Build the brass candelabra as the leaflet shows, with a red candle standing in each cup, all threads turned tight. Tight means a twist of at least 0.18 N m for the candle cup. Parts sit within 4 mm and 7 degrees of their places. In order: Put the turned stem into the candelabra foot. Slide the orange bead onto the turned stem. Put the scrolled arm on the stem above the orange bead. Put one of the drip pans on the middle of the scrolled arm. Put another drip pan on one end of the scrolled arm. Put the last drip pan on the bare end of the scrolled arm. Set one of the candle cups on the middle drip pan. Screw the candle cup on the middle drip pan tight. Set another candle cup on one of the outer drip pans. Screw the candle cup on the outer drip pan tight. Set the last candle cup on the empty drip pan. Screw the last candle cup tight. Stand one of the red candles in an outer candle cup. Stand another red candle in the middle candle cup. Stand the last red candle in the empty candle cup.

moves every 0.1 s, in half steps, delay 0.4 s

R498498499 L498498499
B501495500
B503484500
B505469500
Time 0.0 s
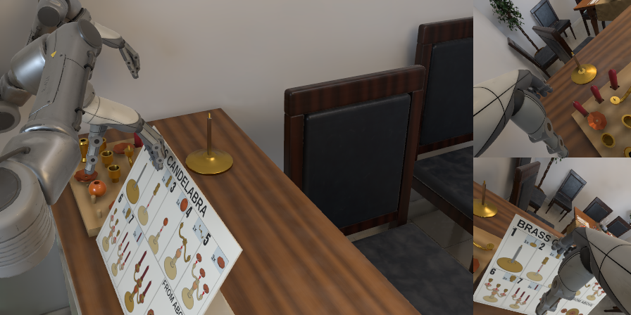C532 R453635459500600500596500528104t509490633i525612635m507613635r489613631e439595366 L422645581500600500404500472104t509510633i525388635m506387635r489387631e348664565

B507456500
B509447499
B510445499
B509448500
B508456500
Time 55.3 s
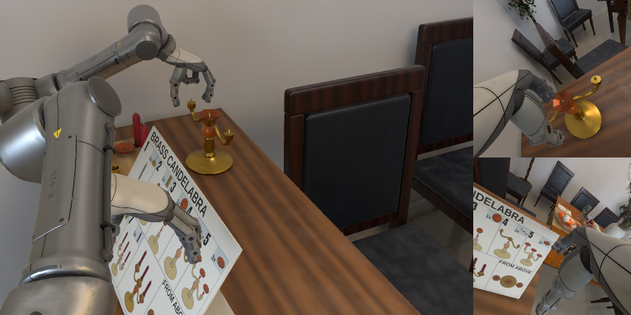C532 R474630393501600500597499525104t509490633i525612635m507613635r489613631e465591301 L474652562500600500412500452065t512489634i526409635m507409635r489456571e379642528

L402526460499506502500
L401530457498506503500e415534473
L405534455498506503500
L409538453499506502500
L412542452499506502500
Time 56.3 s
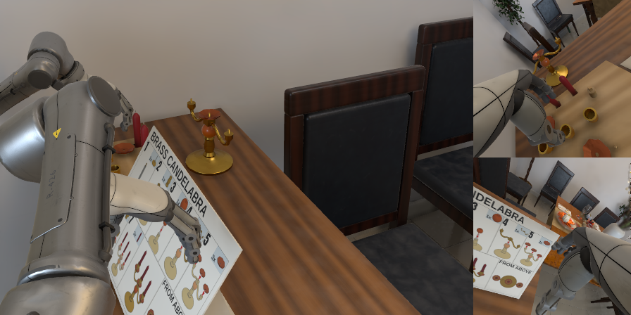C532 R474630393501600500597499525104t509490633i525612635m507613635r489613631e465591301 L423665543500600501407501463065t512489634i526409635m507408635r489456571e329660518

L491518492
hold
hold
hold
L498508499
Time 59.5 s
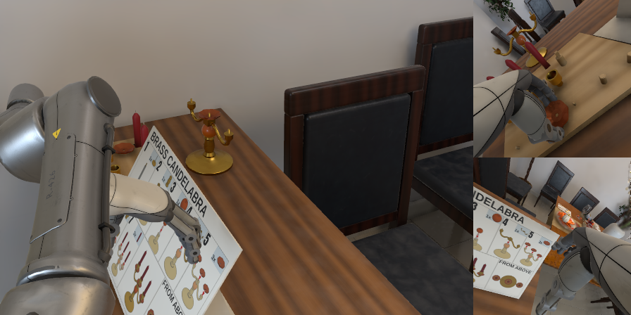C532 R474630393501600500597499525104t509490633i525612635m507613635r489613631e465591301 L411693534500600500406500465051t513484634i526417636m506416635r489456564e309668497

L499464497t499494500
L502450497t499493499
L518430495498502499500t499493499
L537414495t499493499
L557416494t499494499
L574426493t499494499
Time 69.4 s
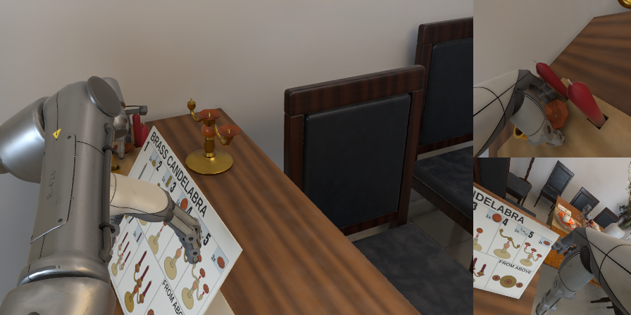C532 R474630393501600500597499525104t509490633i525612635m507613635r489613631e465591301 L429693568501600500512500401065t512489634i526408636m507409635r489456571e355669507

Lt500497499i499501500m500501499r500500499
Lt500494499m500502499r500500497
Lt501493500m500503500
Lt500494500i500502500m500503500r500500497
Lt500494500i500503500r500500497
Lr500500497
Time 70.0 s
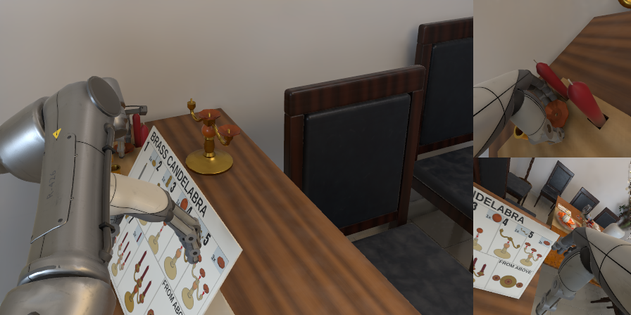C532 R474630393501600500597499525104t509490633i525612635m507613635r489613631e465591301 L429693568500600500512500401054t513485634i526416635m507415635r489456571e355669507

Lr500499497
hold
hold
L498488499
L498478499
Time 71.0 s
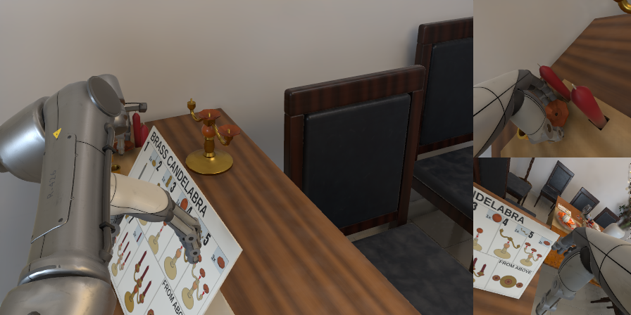C532 R474630393501600500597499525104t509490633i525612635m507613635r489613631e465591301 L429690568501600500512500401052t513483634i526416635m507416635r489455564e355669507

L506388516500514500500e531454548
L513390525500518500500e532446554
L518394531500522500500e535442553
L528400537500526500500e537438550
L538408541500532500500e536434547
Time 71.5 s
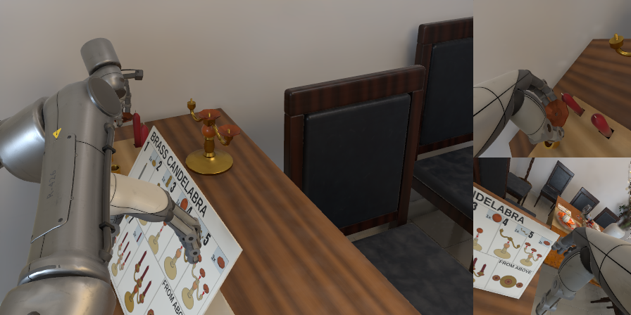C532 R474630393501600500597499525104t509490633i525612635m507613635r489613631e465591301 L430666570501600500504500400052t513483634i526416635m507416635r489455564e359662515

L547422542500536500500e533436541
L553440539499536497500e531442532
L561460535499538497500
L565476528501538498500
L571490520501538498500
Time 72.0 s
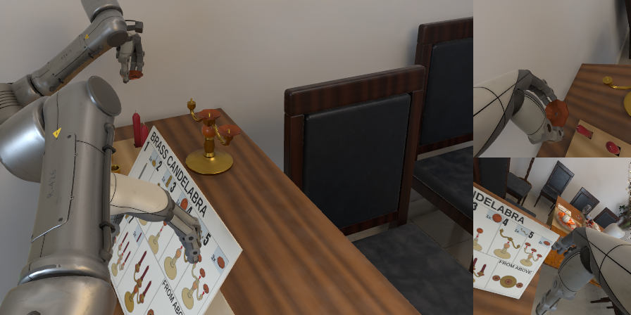C532 R474630393501600500597499525104t509490633i525612635m507613635r489613631e465591301 L437640580500600500479499402052t513483634i526416635m507416635r489455564e368646529

L574502510502538497500
L578518498502538497500
L580536490499538497500
L573558483499532497500t500495499r500499499
L559572479502522497500t500495499
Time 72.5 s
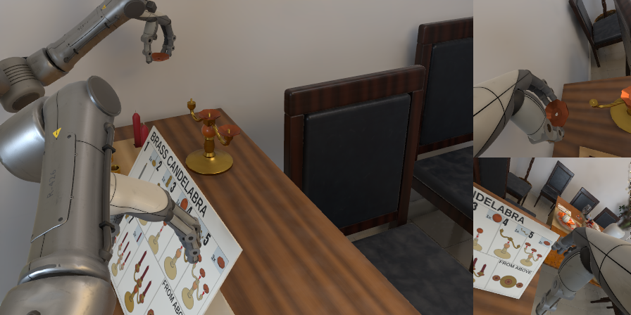C532 R474630393501600500597499525104t509490633i525612635m507613635r489613631e465591301 L455633589499600498446498416052t513483634i526416635m507416635r489455564e376633535

L534568484501512498500t500495499
L511548490t500494500
L502526494t500494500
Lt500494500
Lt500494499
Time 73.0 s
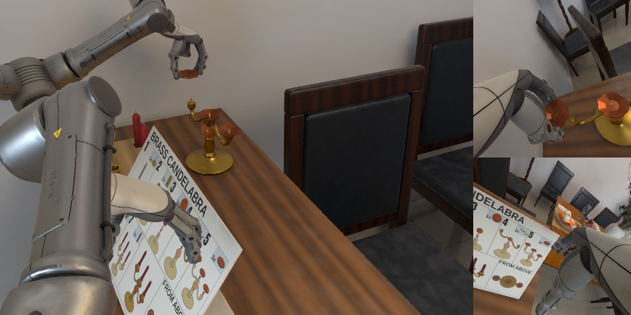C532 R474630393501600500597499525104t509490633i525612635m507613635r489613631e465591301 L474646586500600499425499434052t513483634i526416635m507416635r489454563e384631533

L498498496501500498500t500495499
Lt500495499
Lt499495500
Lt499494500
Lt499494500
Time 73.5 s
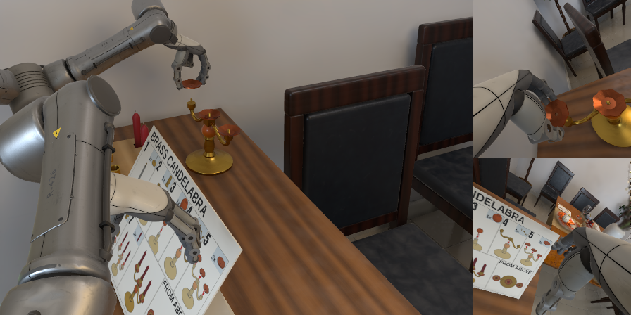C532 R474630393501600500597499525104t509490633i525612635m507613635r489613631e465591301 L475651586500600499425499434051t513483634i526416635m507416635r489454563e384634531

Lt500494499
Lt499494499
Lt499494499
Lt499495500
Lt499495500
Lt499494500
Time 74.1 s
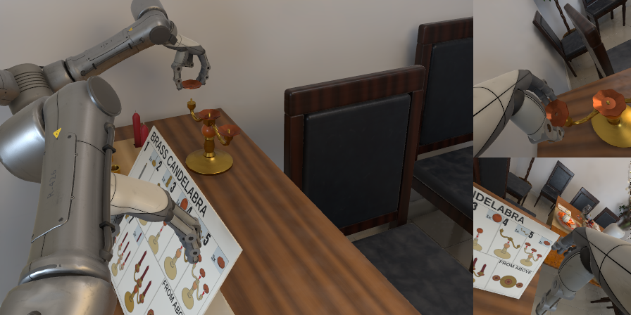C532 R474630393501600500597499525104t509490633i525612635m507613635r489613631e465591301 L475651586501600499425500434052t513483634i526416635m507416635r489454563e384635531

L498502496t499494499
L498516496t499494499
L498528496t499494499
L497536498502500501500t499494499
L498534499t499495499
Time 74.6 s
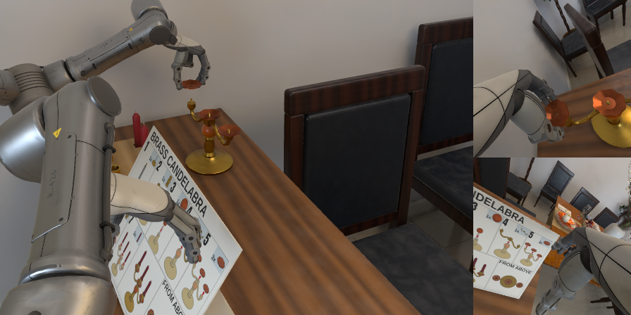C532 R474630393501600500597499525104t509490633i525612635m507613635r489613631e465591301 L475651586501600499425500434052t513484634i526416635m507416635r489454563e384635531

L499524497t499495500
L499516497t499494500
L498514496t499494500
L497510498t499494499
Lt499494499
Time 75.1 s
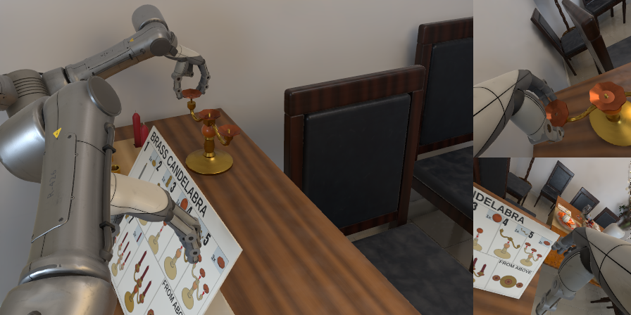C532 R474630393501600500597499525104t509490633i525612635m507613635r489613631e465591301 L474659586500600499425500434052t513483634i526416635m507416635r489454563e383638529

Lt499494499
Lt499495499
Lt499495499
L498496496t499494500
L496496495t499494500
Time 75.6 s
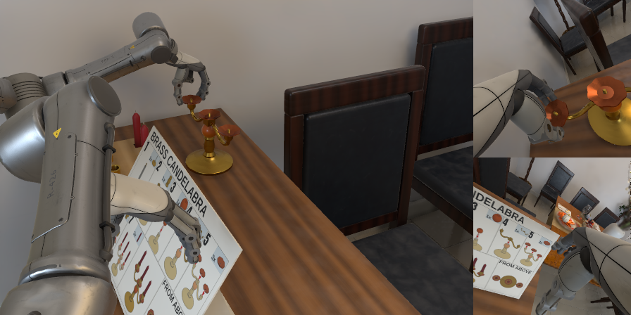C532 R474630393501600500597499525104t509490633i525612635m507613635r489613631e465591301 L474662586500600500425500434051t513483634i526416635m507416635r489454563e382639528

Lt499494500
Lt499494499
L498496496t499494499
Lt499494499
Lt499495499
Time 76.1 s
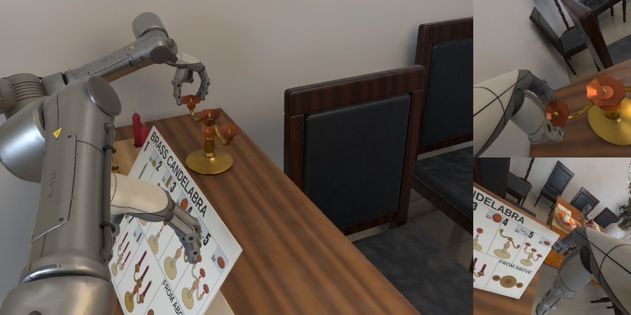C532 R474630393501600500597499525104t509490633i525612635m507613635r489613631e465591301 L474662585500600500425500434052t513484634i526416635m507416635r489454563e382639528

Lt499497500i500501500m500502500
Lt500500501i500499500m500500501
Lt500501500m500499500
Li500499500
Lt500501499i500499500m500499499
Lt500501500i500498500m500498500
Lt499505500i500495500m500495500
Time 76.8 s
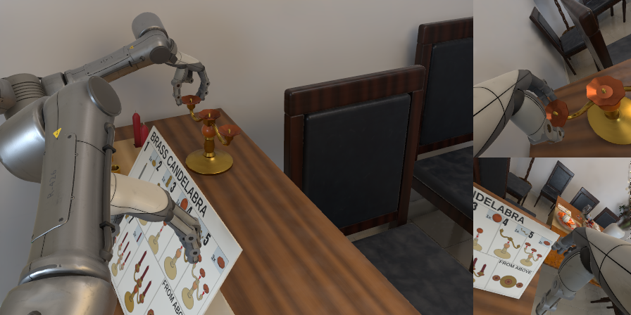C532 R474630393501600500597499525104t509490633i525612635m507613635r489613631e465591301 L474662585500600500425500434053t513484634i526416636m507416636r489454563e382640528

Lt499504500i500495500m500495500r500501504
Lr500501505
Lr500501505
Lr500501504
Lr500501503
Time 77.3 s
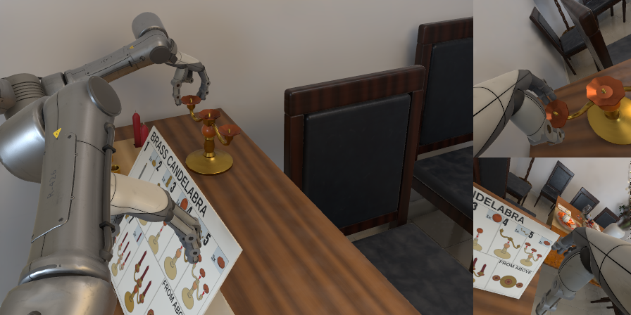C532 R474630393501600500597499525104t509490633i525612635m507613635r489613631e465591301 L474662585500600500425500434060t512488634i526412636m507412635r489454563e382640528

L497488498
L497472498
L483458494t501496500i500503500m500504500
L457450486t501495500i500505500m500505500
L429458478500502500500t501495500m500505500
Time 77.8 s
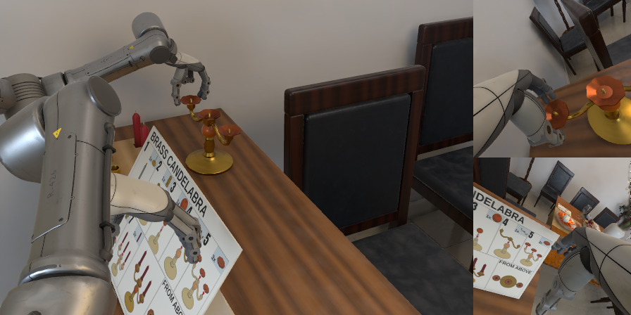C532 R474630393501600500597499525104t509490633i525612635m507613635r489613631e465591301 L474662585500600499425500434064t512489634i526409635m507409635r489456571e382640528

L407478471500504500500t501496500i500505500m500505500
L396500466t501496500i500505500m500505500
L392512464499502502500t501496500
L395520463499504502500t500497500
L397524464t500500501
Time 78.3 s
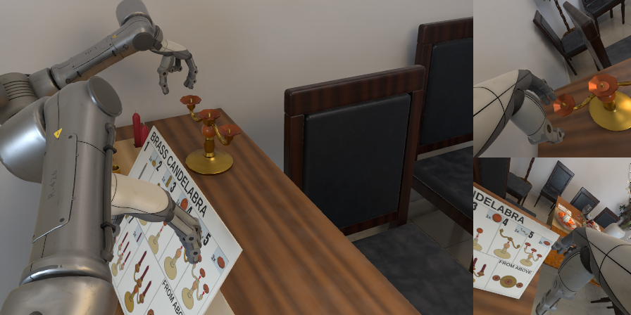C532 R474630393501600500597499525104t509490633i525612635m507613635r489613631e465591301 L463652582501600500424501435055t513485634i526414636m507414635r489456571e375640531

L397528464497502501500t500499500i500501500
L398534462497502501500i499500500
L404542464499502502500
L414554468499502502500
L435554475499502502500
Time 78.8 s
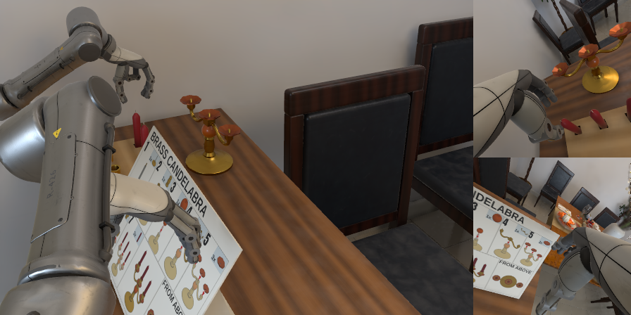C532 R474630393501600500597499525104t509490633i525612635m507613635r489613631e465591301 L436657573501600501423502437047t513481634i526418636m507419635r489456571e349652528

L465546484i501500500
L485532493
hold
hold
hold
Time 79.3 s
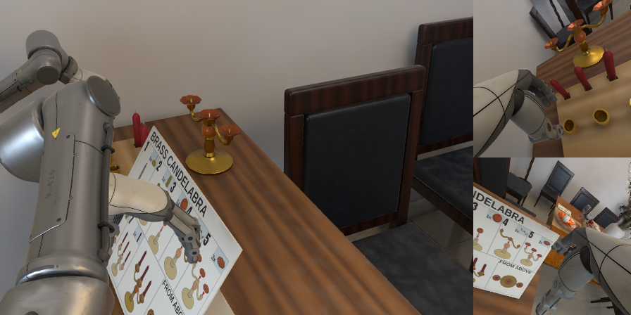C532 R474630393501600500597499525104t509490633i525612635m507613635r489613631e465591301 L414670565501600501422501438045t514480634i525418636m507419635r489456571e326660516

L499508497
L499520497
L498538499499500502500
L498550499
L498548499
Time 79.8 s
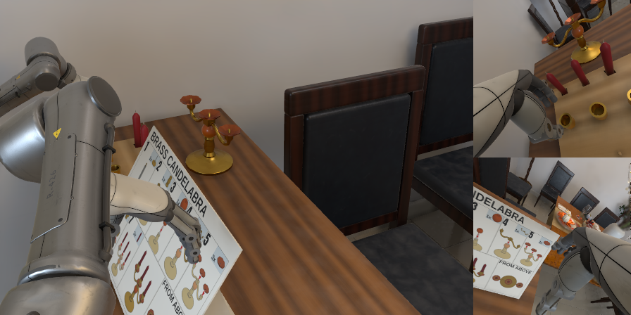C532 R474630393501600500597499525104t509490633i525612635m507613635r489613631e465591301 L414673565501600500421501438045t514480634i526419636m507419635r489456571e323662514

L499536497
L499524497
L498518496
hold
L498502499
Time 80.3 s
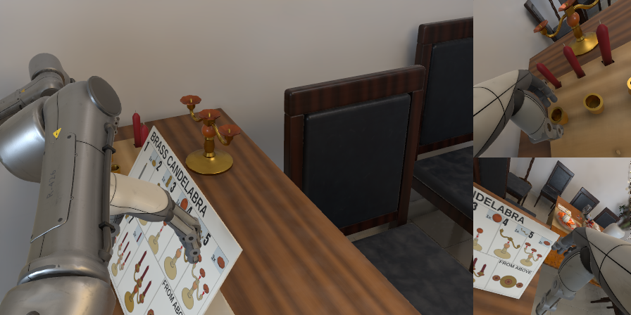C532 R474630393501600500597499525104t509490633i525612635m507613635r489613631e465591301 L414684565500600499421499438045t514480634i526419636m507419635r489456571e323664510

hold
Lt500497500i500504500m500504500
Lt501494500i500507500m500507500
Lt502491500i500510500m500510500
Lt502489500i500511500m500511500
Lt502490500i500506500m500505500
